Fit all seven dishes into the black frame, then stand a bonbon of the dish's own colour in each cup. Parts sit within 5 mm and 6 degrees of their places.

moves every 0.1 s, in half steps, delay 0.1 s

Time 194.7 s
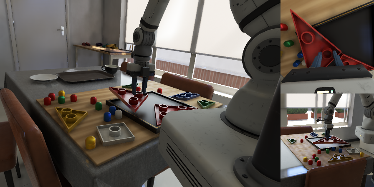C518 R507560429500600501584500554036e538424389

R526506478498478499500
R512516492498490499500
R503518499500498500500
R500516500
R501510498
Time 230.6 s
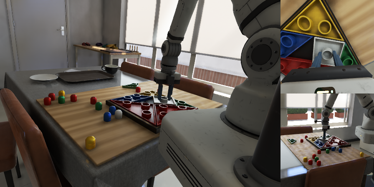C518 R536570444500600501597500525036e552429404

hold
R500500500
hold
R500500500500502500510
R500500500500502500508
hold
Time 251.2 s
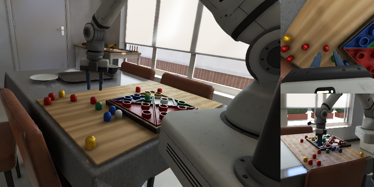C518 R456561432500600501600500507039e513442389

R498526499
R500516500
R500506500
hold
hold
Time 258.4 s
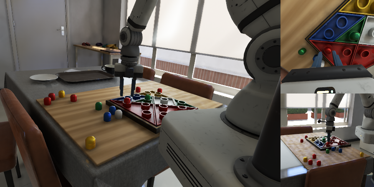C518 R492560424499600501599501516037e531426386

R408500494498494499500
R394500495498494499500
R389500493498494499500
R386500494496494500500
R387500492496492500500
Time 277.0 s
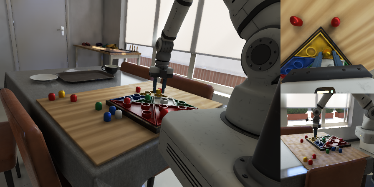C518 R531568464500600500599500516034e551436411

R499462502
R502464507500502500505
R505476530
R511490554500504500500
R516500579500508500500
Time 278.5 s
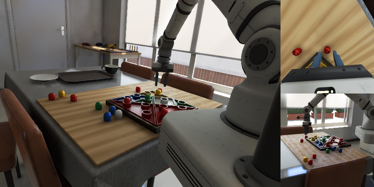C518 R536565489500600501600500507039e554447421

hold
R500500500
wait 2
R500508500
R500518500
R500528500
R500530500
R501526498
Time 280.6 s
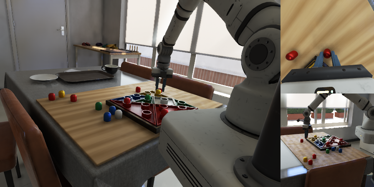C518 R536573490500600501600500507026e553451424

R501486498
R501470492
R506448474
R513436451500502500500
R519444424500504500500
R525462404
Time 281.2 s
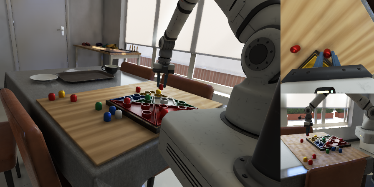C518 R537564485500600501600500507026e555443418

R527482394498504499500
R528494391497504501500
R528500391497504501500
R530500391500504500500
R528498391500504500500
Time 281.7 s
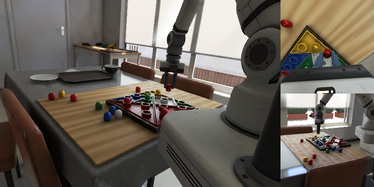C518 R543560459499600501600501503026e559427404

R528500391498504499500
R527500393498504499500
R527500399498504499500
R522498416500504500500
R517500440
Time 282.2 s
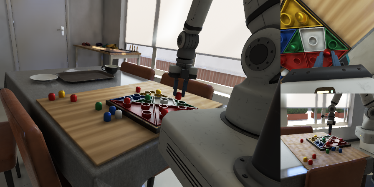C518 R550560432500600501600500500026e562418392

R509506467
R504514484
R501516496
R500516500
R500510500
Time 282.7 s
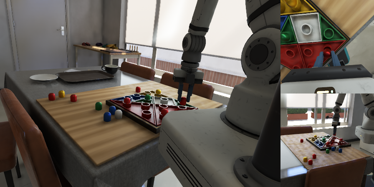C518 R553562423500600501600500499026e562417390

hold
R500500500
R500500500
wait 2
R500502500
R500508500
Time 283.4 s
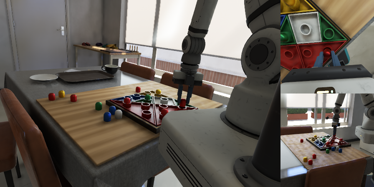C518 R553563423500600501600500499026e562418391

R500516500
R500520500
R502518501
R502514501
R500508500
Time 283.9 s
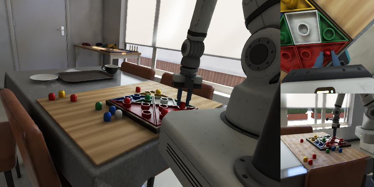C518 R553567423500600501600500499026e561420395

hold
hold
hold
R500500500500500500509
hold
hold
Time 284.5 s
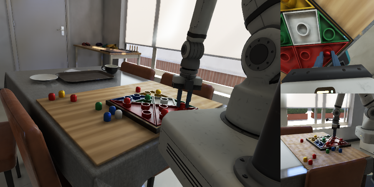C518 R553568423500600501600500499026e560421396

hold
hold
hold
R500492500
R500480500
R498466499
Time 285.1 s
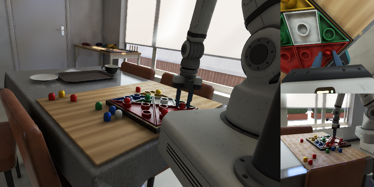C518 R553567423500600501600500499035e561421396

R494458498
R477464493500502500504
R455480484
R428494476500502500500
R408500472500504500500
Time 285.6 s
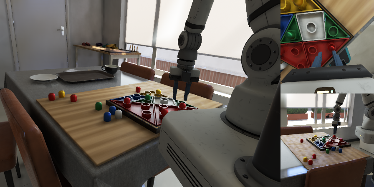C518 R546560421500600501600500498038e560416387

R397500468
R393500466499504502500
R393500466499504502500
R391500466499504502500
R391500466500504500500
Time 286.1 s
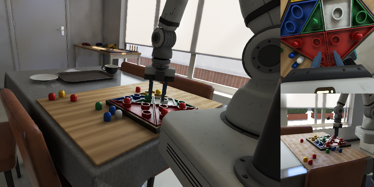C518 R520560413500600501600500494039e546417382

R391500466500504500500
R393500466499504502500
R398502469497504501500
R416502473499504502500
R441504481
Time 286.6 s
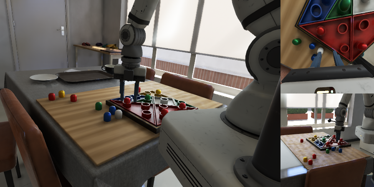C518 R493560404501600501600500491039e532421376

R466510489499502502500
R484524496
R496532500
R500528500
R500516500
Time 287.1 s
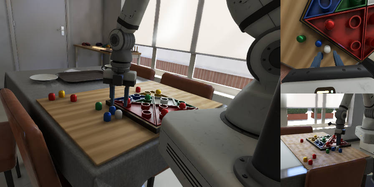C518 R487565402500600501599500489039e525425376

hold
hold
hold
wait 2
R500508500
R500518500
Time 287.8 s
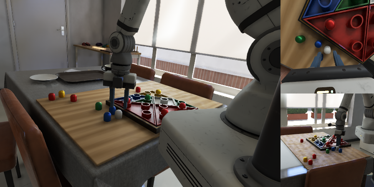C518 R487566402500600501599500490039e524426377

R499528502
R499530502
R502526501
R500516500
R501508498
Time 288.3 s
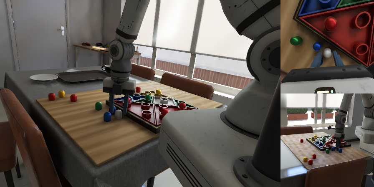C518 R487572403500600501599500489039e520430380

R500502500
hold
R500498500500500500484
hold
R500500500
hold
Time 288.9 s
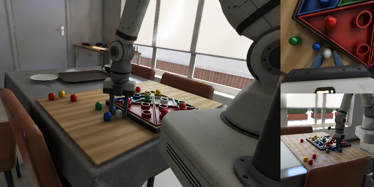C518 R487573402500600501599500490033e520430380

hold
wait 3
R500486500
R502470501
R508446507
R521434517
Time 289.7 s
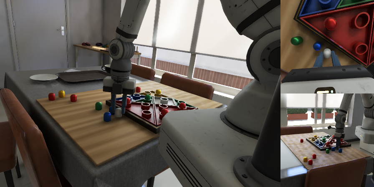C518 R487570403500600501599500490026e521429379

R542446536
R563468553
R577488567
R585496572
R591500575
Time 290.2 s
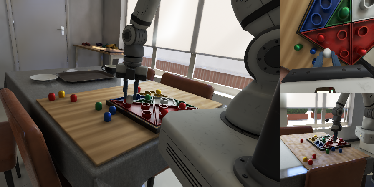C518 R499560413499600500599501490026e534421380

R590500576
R590500578
R588500576
R587500575
R581502568
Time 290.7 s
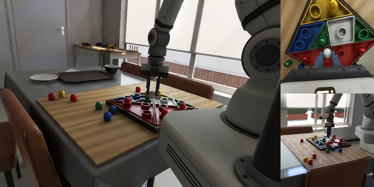C518 R522560432499600500599501489026e547421391

R562502555
R544502537
R522504520
R508510507
R499516502
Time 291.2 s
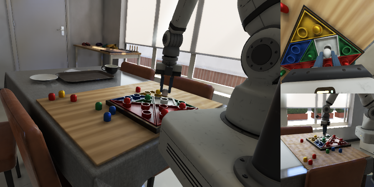C518 R536560444500600501599500489026e554423397

R498516499
R500510500
hold
R500500500
hold
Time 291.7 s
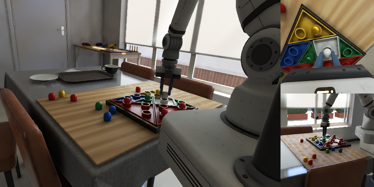C518 R536563444500600501599500490026e554425399

hold
R501504498
R502508501
R502516501
R500520500
R501520498
R500514500
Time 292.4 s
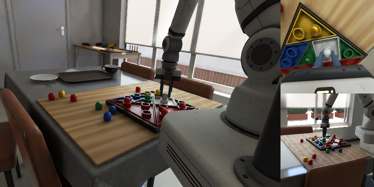C518 R536566444500600501599500489026e553427401

hold
hold
R500502500500500500510
R500502500500500500508
hold
hold
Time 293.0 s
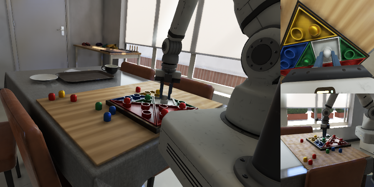C518 R536568444500600501599500489029e552428403

R500496500
R500484500
R498470499
R494458500
R484454498500500500505
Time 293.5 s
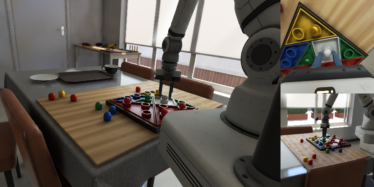C518 R536565444500600501599500489034e553426401

R457468496
R428486493
R402498492
R390500491
R382500488
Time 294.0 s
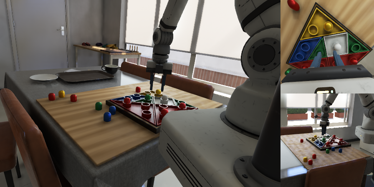C518 R523559443500600501599500489039e548424396

R380500489
R381500490
R381498490
R382500488
R380500487
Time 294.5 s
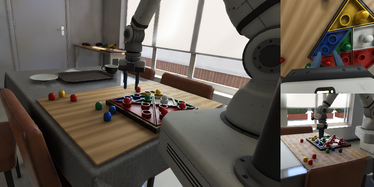C518 R493558440501600501599500489039e532430393

R381500490
R381500490
R381500490
R380500489
R380500489
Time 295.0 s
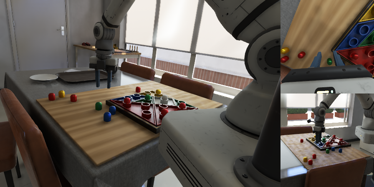C518 R462558437500600501599500489039e517440391

R382500488
R382500488
R381500490
R381500490
R386500489
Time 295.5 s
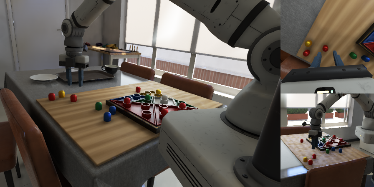C518 R432558435500600500599500489039e501457390

R402502492
R423508493
R454522497
R479534498
R493534502
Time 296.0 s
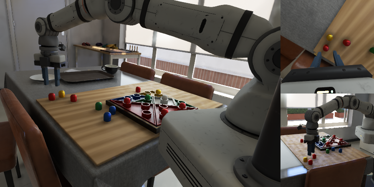C518 R410560432500600500599500489039e490483389

R497524501
R500512500
hold
hold
hold
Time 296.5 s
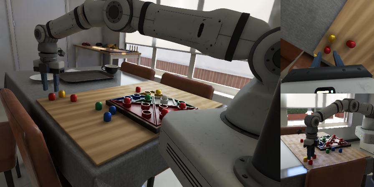C518 R409565432500600500599500489039e489487389

hold
R500508500
R500518500
R500528500
R499528502
R500524500
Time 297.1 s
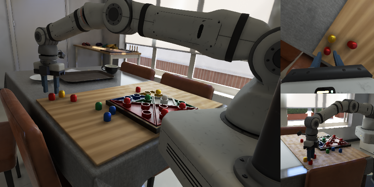C518 R409569433500600500599500489039e489490389

R500518500
R500508500
hold
hold
R503500499500500500484
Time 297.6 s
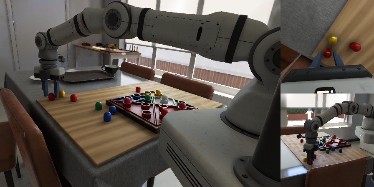C518 R409572433500600500599500489039e489492389

hold
hold
hold
hold
hold
R503484499
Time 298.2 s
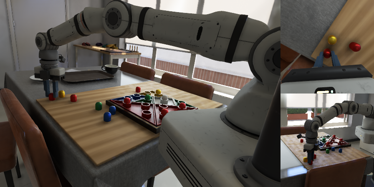C518 R409572433500600500599500489025e489491389

R507468498
R527444491
R553436484
R580446476500502500500
R602470471
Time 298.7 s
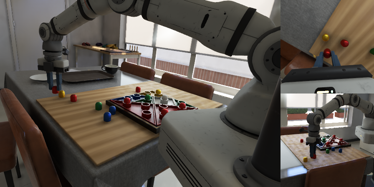C518 R417562431499600501599501489025e492475388

R611490469500502500500
R614496467500502500500
R615500466499504497500
R615500466499504497500
R614500467
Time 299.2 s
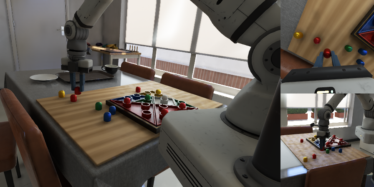C518 R444560423499600501599501487025e506446384

R614500467498502499500
R614500467499504497500
R612500467
R612500467501502498500
R612500467500502500500
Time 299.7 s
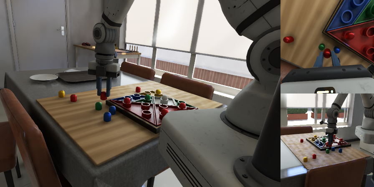C518 R473560414499600501599501485025e520431381

R612500467
R613500469498504499500
R611500469
R607500469
R590498473501502498500
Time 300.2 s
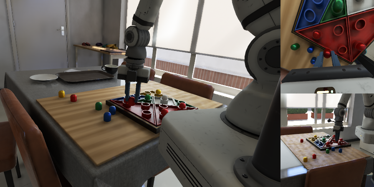C518 R501560406499600500598501482025e533421378

R568500480
R539504489
R517508496
R504512500
R501514498
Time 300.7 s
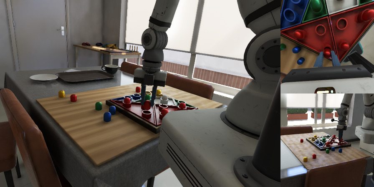C518 R514562403500600501598501481025e540417377

R500510500
hold
hold
R500500500
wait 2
R500504500
R501508498
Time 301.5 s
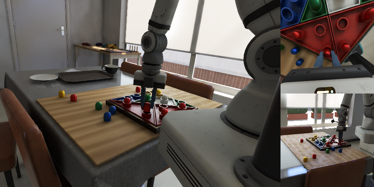C518 R514563403500600501598500481025e538419378

R501514498
R500518500
R500518500
R500514500
R500508500
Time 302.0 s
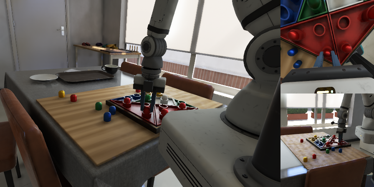C518 R514567403500600501598500481025e536421381

hold
hold
R500502500500500500509
hold
hold
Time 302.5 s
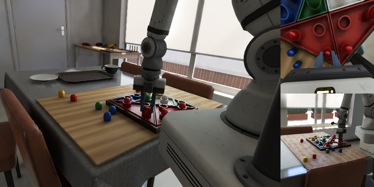C518 R514568403500600501598500481031e535421382

hold
R502490501
R500478500
R500466500
R496460499
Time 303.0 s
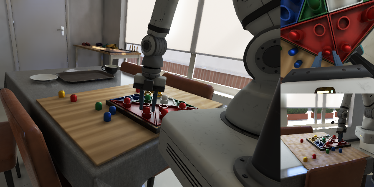C518 R514565403500600501598500481034e536420380

R484468496500502500505
R461484491
R432496486500504500500
R410500482498506499500
R394500480500508500500
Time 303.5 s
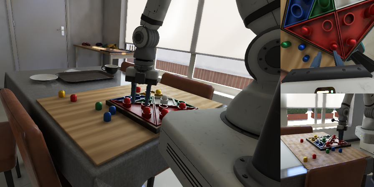C518 R504560401500600501598500479039e537418375

R388500478500508500500
R398500479500508500500
R419500483499506502500
R446508490
R472522495
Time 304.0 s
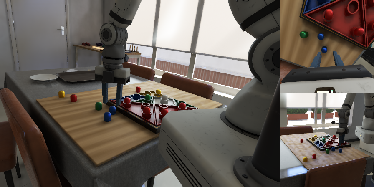C518 R480560396500600501596500473039e524423371

R492530499
R498526499
R500516500
hold
hold
